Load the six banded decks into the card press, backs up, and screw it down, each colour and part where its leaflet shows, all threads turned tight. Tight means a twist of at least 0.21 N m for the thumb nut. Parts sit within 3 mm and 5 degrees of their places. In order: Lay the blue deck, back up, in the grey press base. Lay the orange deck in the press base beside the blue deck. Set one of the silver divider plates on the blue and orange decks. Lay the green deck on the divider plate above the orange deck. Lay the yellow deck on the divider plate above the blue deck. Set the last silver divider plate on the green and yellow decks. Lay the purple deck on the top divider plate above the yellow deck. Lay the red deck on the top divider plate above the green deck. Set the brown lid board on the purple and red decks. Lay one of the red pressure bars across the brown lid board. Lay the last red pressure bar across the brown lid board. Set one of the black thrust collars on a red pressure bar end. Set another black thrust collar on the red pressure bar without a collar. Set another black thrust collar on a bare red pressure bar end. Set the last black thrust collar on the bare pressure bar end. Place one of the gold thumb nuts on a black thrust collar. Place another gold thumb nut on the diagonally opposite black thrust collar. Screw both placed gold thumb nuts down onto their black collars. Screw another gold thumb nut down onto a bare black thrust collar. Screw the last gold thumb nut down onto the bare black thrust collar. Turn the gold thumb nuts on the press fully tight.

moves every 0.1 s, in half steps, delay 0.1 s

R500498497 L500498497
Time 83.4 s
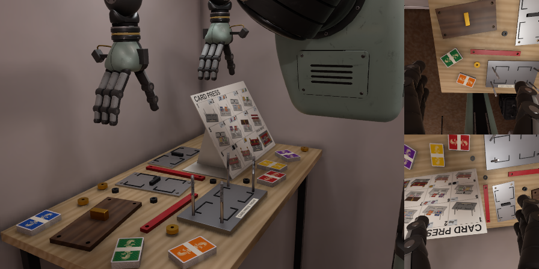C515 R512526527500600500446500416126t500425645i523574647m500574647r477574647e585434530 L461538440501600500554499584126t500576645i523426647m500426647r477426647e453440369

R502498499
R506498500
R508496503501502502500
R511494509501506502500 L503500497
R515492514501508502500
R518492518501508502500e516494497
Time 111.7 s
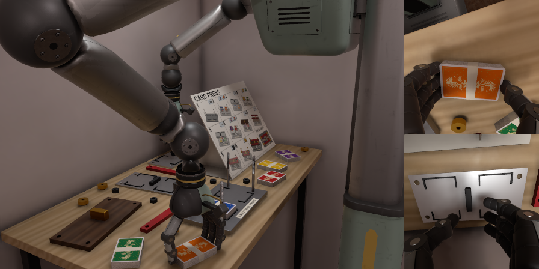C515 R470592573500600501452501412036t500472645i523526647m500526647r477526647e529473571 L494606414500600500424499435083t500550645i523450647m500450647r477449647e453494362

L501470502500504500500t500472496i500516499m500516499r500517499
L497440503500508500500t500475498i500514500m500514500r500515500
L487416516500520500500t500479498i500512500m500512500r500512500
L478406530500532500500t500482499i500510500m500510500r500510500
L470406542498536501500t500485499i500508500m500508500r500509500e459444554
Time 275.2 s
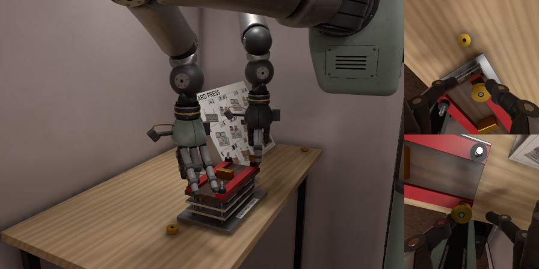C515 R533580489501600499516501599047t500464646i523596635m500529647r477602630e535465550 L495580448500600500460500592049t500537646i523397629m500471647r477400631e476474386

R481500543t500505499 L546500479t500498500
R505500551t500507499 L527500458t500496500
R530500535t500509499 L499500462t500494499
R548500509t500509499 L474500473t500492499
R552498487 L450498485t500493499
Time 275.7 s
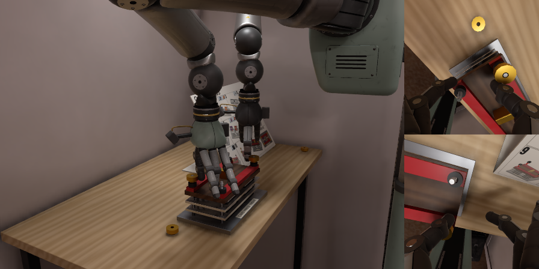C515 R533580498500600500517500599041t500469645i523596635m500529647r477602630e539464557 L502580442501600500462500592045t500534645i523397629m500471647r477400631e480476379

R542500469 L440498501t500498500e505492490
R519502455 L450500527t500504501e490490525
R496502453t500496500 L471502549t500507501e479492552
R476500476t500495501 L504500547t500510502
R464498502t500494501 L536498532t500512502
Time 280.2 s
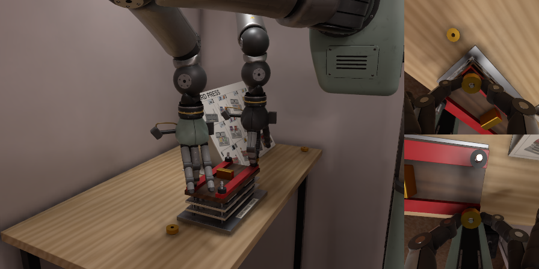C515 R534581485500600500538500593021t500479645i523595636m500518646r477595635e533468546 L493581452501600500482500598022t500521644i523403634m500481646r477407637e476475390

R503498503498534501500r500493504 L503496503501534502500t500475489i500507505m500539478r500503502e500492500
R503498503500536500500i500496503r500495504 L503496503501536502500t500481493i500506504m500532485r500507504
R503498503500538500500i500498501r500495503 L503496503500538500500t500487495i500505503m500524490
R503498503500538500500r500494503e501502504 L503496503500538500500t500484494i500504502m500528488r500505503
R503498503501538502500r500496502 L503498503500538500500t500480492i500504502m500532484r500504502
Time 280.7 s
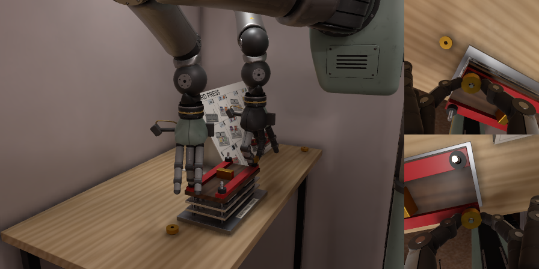C515 R534581485500600500566500575021t500479645i523587641m500518646r477588640e534470548 L493581452501600500516500599023t500521644i523412641m500480647r477415642e475473390

R503498503501538502500r500496502 L503498503500538500500t500478490i500504502m500536481
R503496503500538500500t500529486r500496502 L503496503500538500500t500475489i500504502m500540478
R503496503500538500500 L503496503500538500500t500473487i500504502m500543475r500502501
R503498503501538502500 L503496503501536502500i500504502r500502501e501492502
R503498503500538503500r500497501 L503496503501538502500m500543474
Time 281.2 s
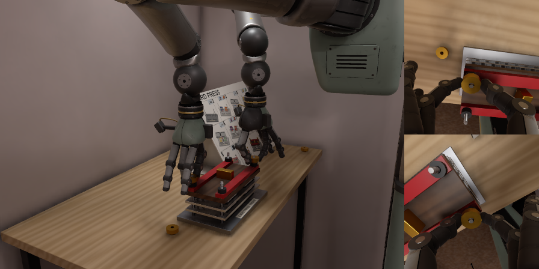C515 R534581485500600500588500547021t500479645i523585643m500518646r477581644e533472548 L493581452500600499550500587022t500520644i523418643m500481647r477419644e475472391

R504496505498538501500 L503496503500538500500i500503501
R504496505500538500500 L503496503500538500500
R503498503500538500500 L503496503500538500500
R503498503501538502500 L503496503502538499500
R504496505501540502500 L503496503502538499500
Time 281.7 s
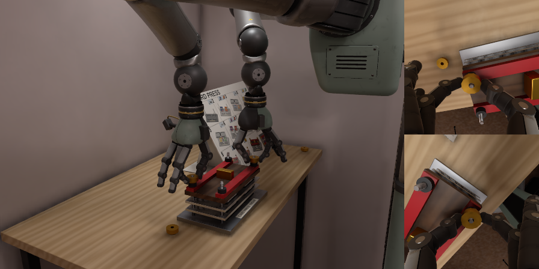C515 R534581485500600500600500508021t500479645i523585643m500518646r477578645e534475550 L493581452500600500580500560022t500520644i523422645m500481647r477420644e475472391

R504496505500538500500 L503496503500538500500
R504498505500538500500 L503496503500538500500e500492503
R504496505500538500500 L503496503500538500500
R504496505501538502500 L503496503500538500500
R505498503501538502500e500500503 L503496503500538500500
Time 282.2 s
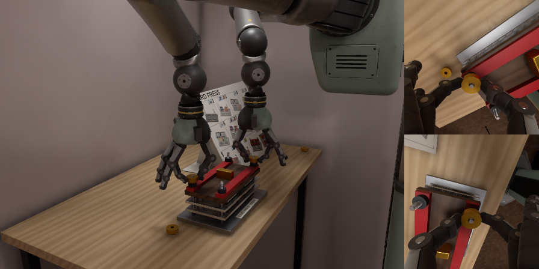C515 R534581485500600500597500475021t500479645i523585643m500518646r477578645e534477551 L493581452500600500595500531022t500521644i523422645m500481647r477420644e475471392

R505496503500538500500 L503496503500532500500
R504496505500538500500 L503496503500522500500
R505498503500538500500 L503496503500514500500
R505496503501538502500e500498503
R505496503501538502500e498476491
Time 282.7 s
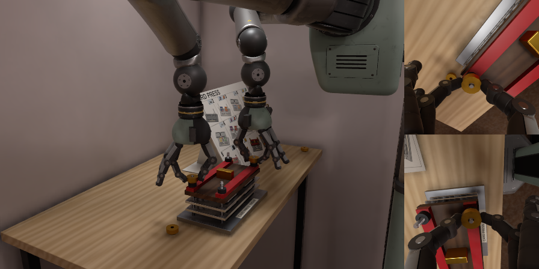C515 R534581485500600499582500442021t500479645i523585643m500518646r477578645e534478551 L493581452500600499600500509022t500521644i523422645m500481647r477420644e475470392

R505498503502538499500
R505496503502538499500e500494503
R505496503500538500500
R505496503501540502500
R505496503501540502500
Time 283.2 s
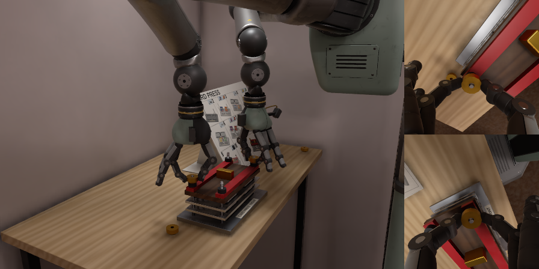C515 R534581485500600500556500417021t500480645i523585643m500518646r477578645e534477550 L493581452500600499600500509022t500521644i523422645m500481647r477420644e475470392

R505496503500538500500
R505496503500538500500
R505496503500538500500
R507496502500538500500e500492497
R507496502501538502500e497474487
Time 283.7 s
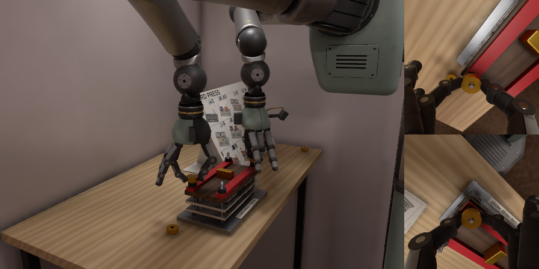C515 R534581485500600499518499402021t500480645i523585643m500518646r477578645e534478551 L493581452500600499600500509022t500521644i523422645m500481647r477420644e475470392

R507496502501538502500
R507496502500538500500e501496502
R507496502500536500500
R507496502502534499500
R507496502502532499500
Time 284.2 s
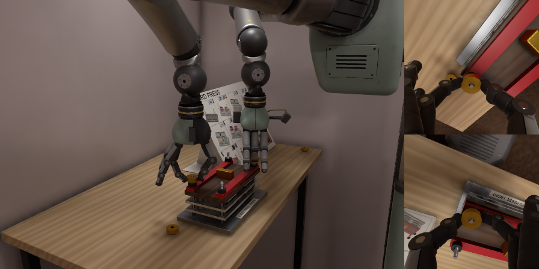C515 R534581485500600500486500401021t500480645i523585643m500518646r477578645e534477551 L493581452500600499600500509022t500521644i523422645m500481647r477420644e475470392

R507496502500522500500
R507496502500510500500
hold
hold
Rt500522491i500503498m500468484r500499500 L504496502t500479491i500501500m500533483
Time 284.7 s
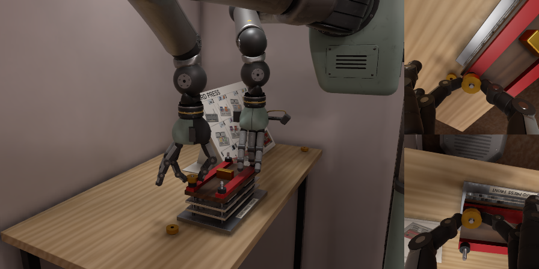C515 R534581485500600500472500404021t500480645i523584643m500519646r477578645e534478551 L493581452500600499600500509022t500521644i523422645m500481647r477420644e475470392

R508496501t500508497i500501499m500488496r500499500 Lt500493498i500501500m500512496
Rt500499500i500501500m500500501r500501500 Lt500501500i500499500m500500501
R507496502m500501500r500501500 Li500499500m500499500
Rt500499500i500502499 Lt500501500
R506498500500492500500t500499500m500499499 L504498502500492500500m500500499
R503500500500456500500t500497500i500504498m500501499r500504498 L501498502500458500500t500503500m500499499
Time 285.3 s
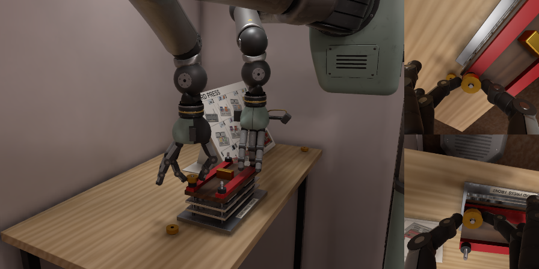C515 R534581485500600500479500402026t500478645i523585643m500522647r477579645e534477551 L493581452500600500599500516027t500523645i523421645m500477647r477420644e475470392

R503500500500420500500t500492500i500508495m500505499r500511494e499480493 L501498502500422500500t500506500i500492496m500494499r500493496e499504496
R503498500500404500500t500494500i500507496m500506499r500514492 L503500500501404502500i500486492r500487492
R503498500500402500500i500511492m500505500r500514492 L504500499501402502500i500486492m500496500r500483489
R503498500499400498500i500507495m500502500r500513491e499478493 L504498499500402500500i500487491r500487491e502506499
R501498502499400498500i500508494r500510492 L503498500500402500500i500488491r500489492
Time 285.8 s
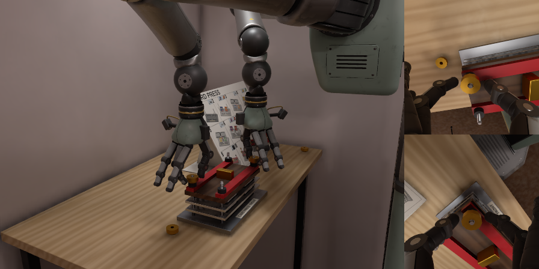C515 R534581485500600500558500418038t500472645i523595636m500527646r477596635e534472548 L493581452500600500556500583038t500528645i523407637m500473647r477405635e476472391

R501498502500400500500i500507494 L501498502500402500500
R503498500500402500500 L501498502500402500500i500494495r500495496
R503500500500400500500r500503498e501476489 L503498500500402500500e497504500
R501500502500402500500i500504496 L503498500501410502500
R503498500499400498500r500504496 L503498500501442502500i500499499
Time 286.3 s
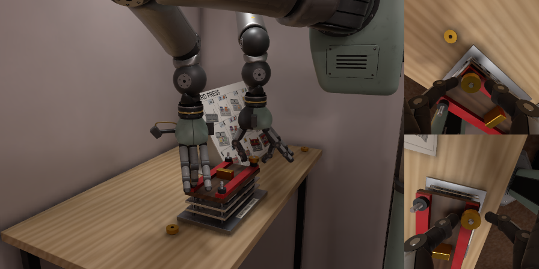C515 R534581485500600500600500500038t500471645i523600632m500527646r477599632e533466545 L493581452500600501468500595038t500528645i523398630m500473647r477398630e476474389

R503498500499400498500r500503497e502476490 L503498500
R504498502500400500500i500503498
R503498500500400500500
R503498500499400498500i500503497
R503498503499400498500e502476487
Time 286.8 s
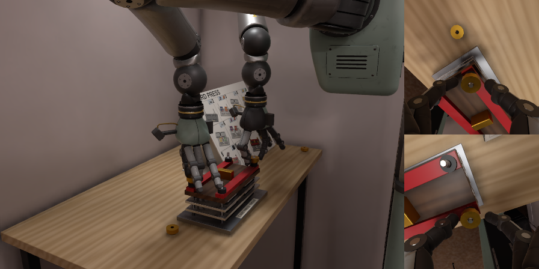C515 R534581485500600500549500587038t500471645i523602630m500527646r477602629e534460541 L493581452500600501460499592038t500528645i523398629m500473647r477398629e476475389

R504500502497400500500i500501499
R503500500498400501500
R503498500500402500500
R501498502500408500500e501498502
R503498500499442498500
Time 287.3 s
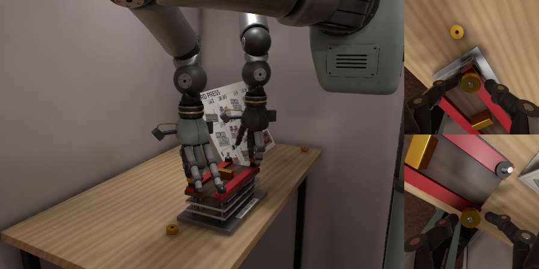C515 R534581485500600500468500595038t500471645i523603629m500527646r477602629e534456538 L493581452500600501460499592038t500528645i523398629m500473647r477398629e476474389

R503498500500482500500
Re498508504
R503500500500500500500
hold
hold
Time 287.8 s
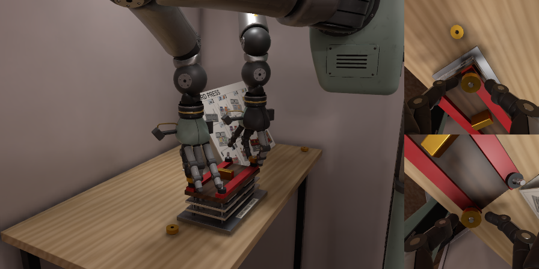C515 R534581485500600500460500592038t500471645i523603629m500527646r477602629e534457539 L493581452500600501460499592038t500528645i523398629m500473647r477398629e476474389

hold
hold
R503498500
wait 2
Rt500502500m500499500 Lt500499500m500502500
R502498499t500505500m500496500 Lt500495500m500505500
L500498500m500505500
Rt500505500m500496500 L503498500m500505500
Rt500505500m500496500 Lt500496500m500505500
R504500502t500505500m500496500 Lt500496500m500505500
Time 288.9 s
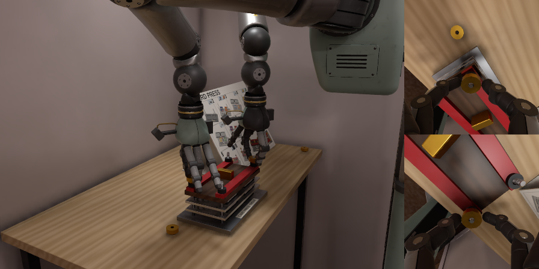C515 R534581485500600500460500592027t500478645i523603629m500522646r477602629e534457539 L493581452500600501460499592026t500523645i523398629m500479647r477398629e476474389

Rt500502500m500496500 Lt500496500m500501500
Rt500505498i500499501m500494498 Lt500496500
R504498502500502500500t500516494i500495504m500478491r500496504 L503498503500502500500t500491497i500502502m500517494r500501501
R503498500500514500500t500526488i500494505m500464481r500494505 L503498500498512501500t500481492i500505505m500533485r500504503
R503498500500526500500t500528486i500494505m500460478 L503498500498524501500t500473486i500506505m500543474r500507506
R503498500498532501500t500528486i500494505r500494505 L504498502500532500500i500506505m500541475r500507505
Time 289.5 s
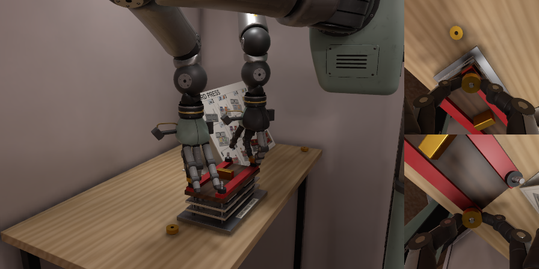C515 R534581485500600500472500596022t500480644i523597634m500520645r477597634e534458539 L493581452500600500472500596021t500520644i523402633m500481646r477402633e476474390

R503498500498532501500i500494505m500461478r500494505 L503498503500532500500t500473486i500506505m500542475r500506505
R504498502500532500500i500493505r500493505 L501498502500532500500t500473487i500506505r500506505
R504498502500532500500i500493504 L503496500500532500500i500507505r500507504
R504498502501536502500i500493504 L503496500500536500500
R504498502501538502500i500493504r500495503 L503498500500538500500r500505503e500492500
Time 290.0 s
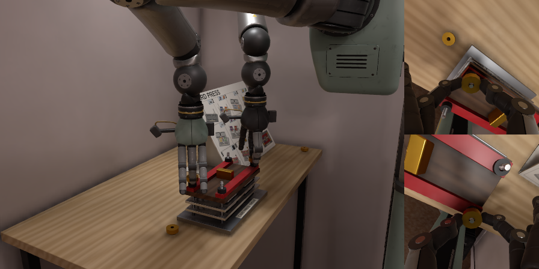C515 R534581485500600500501500600021t500480644i523588640m500520645r477589639e534460541 L493581452500600500501500600021t500519644i523410639m500481646r477412640e476474390

R504498502500538500500i500493504r500494503 L503498500500538500500i500503502r500507504
R503498503500538500500i500493504e501504507 L503496500500538500500i500504502r500507504
R503498503500538500500r500496502 L501496502500538500500
R504498502500538500500r500495502 L501498502501538502500r500504502
R504498502500540500500 L504498502501540502500i500503502r500503501
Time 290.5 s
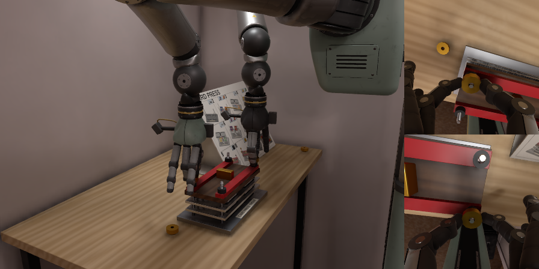C515 R534581485500600500536500593021t500480644i523580645m500520645r477582643e534462543 L493581452500600500536500593021t500519644i523415642m500481646r477419644e476473390

R503498503500538500500i500499500r500496502 L504496502500538500500i500504502r500503501
R504498502500538500500 L501496502500538500500
R504498502500538500500 L501498502500538500500e500492503
R504498502500528500500i500499500r500498501 L501496502500528500500
R504498502501518502500 L501496502501518502500i500502501
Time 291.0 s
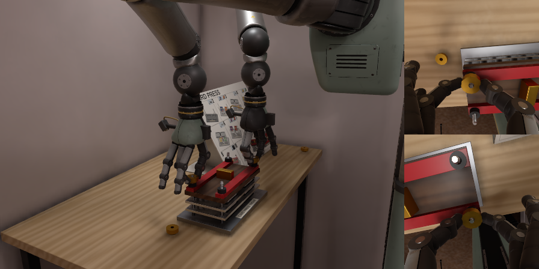C515 R534581485500600500564500577021t500480644i523578645m500519645r477579645e533464544 L493581452501600500564500576021t500519644i523419644m500481646r477422645e476472391

R504496502501514502500 L501498502501514502500
R504498502500512500500 L501496502500512500500
R504498502500512500500 L503496503500512500500
R504496502500514500500 L503498503500514500500
R504498502500514500500 L501496502500514500500
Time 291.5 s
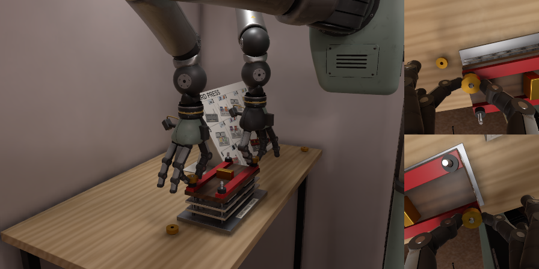C515 R534581485500600500573500568021t500480644i523578645m500520645r477577645e533465544 L493581452501600500573500568021t500519644i523421645m500481646r477422645e476472391

R504498502500514500500 L501496502500514500500
R504496502500512500500 L503498503501514502500
R504498502500512500500 L503496503501514502500
R504498502500514500500 L501496502500514500500
R505496503498514501500 L503498503500512500500
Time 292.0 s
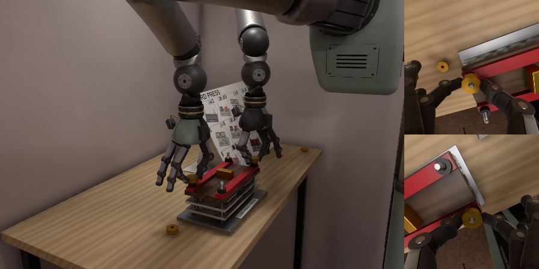C515 R534581485500600500581500558021t500480644i523578645m500520645r477577645e533466545 L493581452500600500581500558021t500520644i523421645m500481646r477422645e476472391

R505498503498514501500 L503496503500512500500
R504498502500514500500 L503496503500514500500
R504496502500512500500e502496499 L503498503501514502500
R504498502500512500500 L501496502501514502500
R504498502500514500500 L501496502500514500500
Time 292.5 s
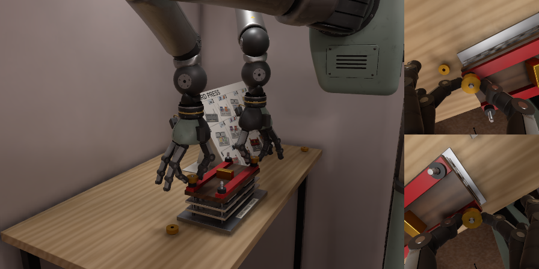C515 R534581485500600500588500547021t500480644i523578645m500519645r477577645e533466545 L493581452500600500588500547021t500520644i523421645m500481646r477422645e476472391

R504496502500514500500 L503498503500514500500
R504496502500514500500 L503496503500514500500
R504498502500514500500 L503496503500514500500e500492506
R505498503500512500500 L503498503500514500500
R505496503500512500500 L503496503501514502500
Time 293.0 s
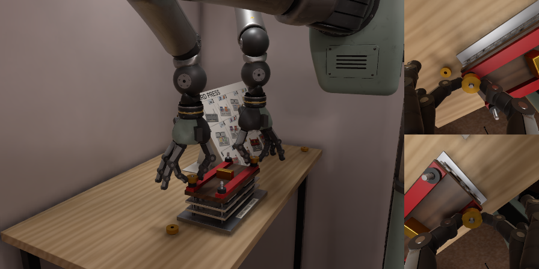C515 R534581485500600500593500536021t500480644i523578645m500519645r477577645e533467546 L493581452500600500593500536021t500520644i523421645m500481646r477422645e475471392

R504496502500514500500 L503496503501514502500
R504498502500514500500 L503498503500514500500
R505498503500514500500 L503496503500514500500
R505496503500514500500 L503496503500514500500
R504496502500514500500 L503498503500514500500
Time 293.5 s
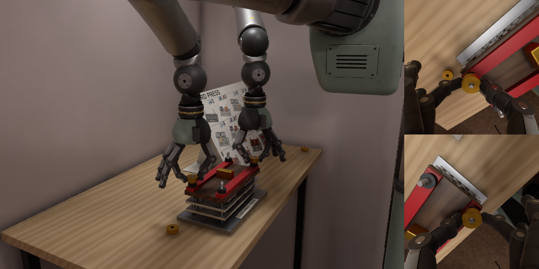C515 R534581485500600500597500525022t500480644i523578645m500519645r477577645e533468546 L493581452500600500597500526021t500520644i523421645m500481646r477422645e476470392

R504498502500514500500 L503496503500514500500
R505498503500512500500 L503496503500514500500
R505496503500512500500 L503498503500514500500
R505496503500514500500 L503496503501510502500
R505498503500514500500 L503496503501506502500
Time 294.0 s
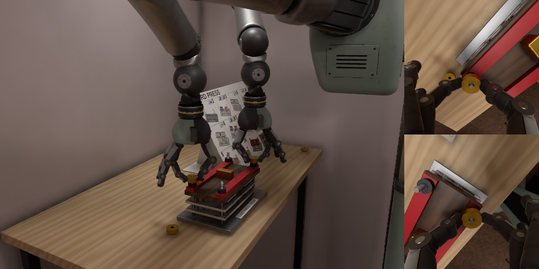C515 R534581485500600500599500512021t500480644i523578645m500519645r477577645e533469547 L493581452500600500599500515021t500520644i523421645m500481646r477422645e475470392

R505498503500514500500 L503498503500506500500
R504496502500514500500 L503496503500506500500
R504496502500514500500 L501496502500506500500
R507498502500514500500 L501498502500506500500
R507498502501514502500
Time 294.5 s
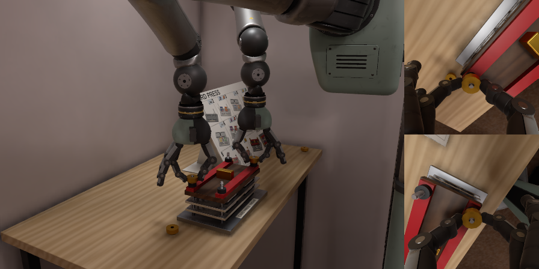C515 R534581485500600500600500501021t500480644i523578645m500519645r477577645e533470547 L493581452500600500599500511021t500520644i523421645m500481646r477422645e475470392

R504496502500512500500
R504496502500512500500
R507498502500514500500
R507498502500514500500
R504496502500514500500
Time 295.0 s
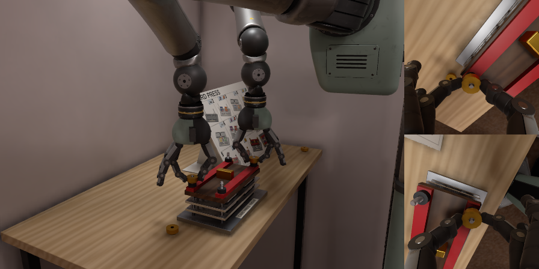C515 R534581485500600500599500489021t500480644i523578645m500519645r477577645e533471548 L493581452500600500599500510021t500520644i523421645m500481646r477422645e475470392

R504496502500514500500
R507498502500514500500
R507498502500514500500
R504496502500514500500
R506496500500514500500
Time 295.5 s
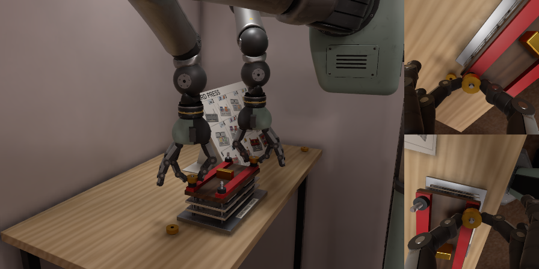C515 R534581485500600500597500477022t500480644i523578645m500519645r477577645e533472548 L493581452500600500599500510021t500520644i523421645m500481646r477422645e475470392

R506498500500516500500
R506498500500524500500e500496500
R507496502500534500500
R507496502500538500500
R505498503500538500500
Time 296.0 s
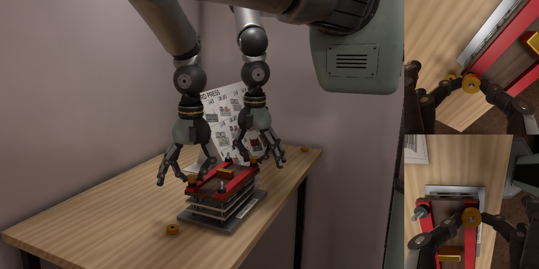C515 R533581484500600500589500454021t500480644i523578645m500518645r477577645e533472548 L493581452500600500599500510021t500520644i523421645m500481646r477422645e475470392

R508498506500528500500
R509498508503518500500
R509498508503516500500
R509498508502514499500
R509498508500514500500
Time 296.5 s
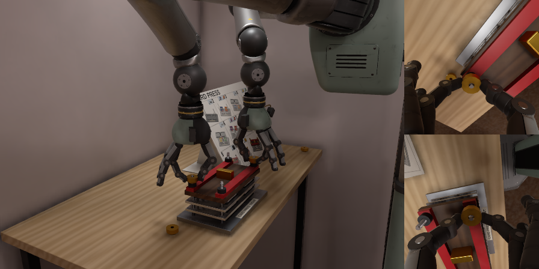C515 R533581484500600500579500438020t500480644i523578645m500518645r477577645e533474549 L493581452500600500599500510021t500520644i523421645m500481646r477422645e475470392

R504498502500498500500 L504498502500500500500
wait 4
Lt500478490m500535482
L503498500t500491497m500514495
Lt500501500m500500501
L504498502m500499500
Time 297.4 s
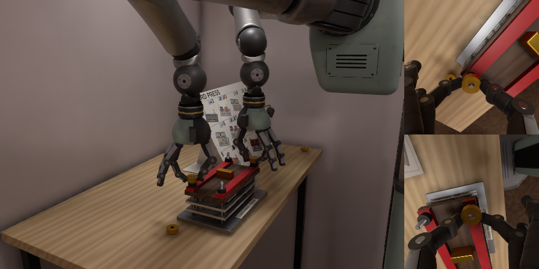C515 R533581484500600500579500439019t500480644i523578645m500518645r477577645e533474548 L493581452500600500599500511023t500521644i523421645m500480647r477422645e476470391

hold
L504498502500494500500t500500499m500500499
L504498502500460500500t500502500m500499500
L503498500498422501500t500507500i500493496m500494499r500493497
L503498500498406501500t500508500i500486492m500493499r500486492
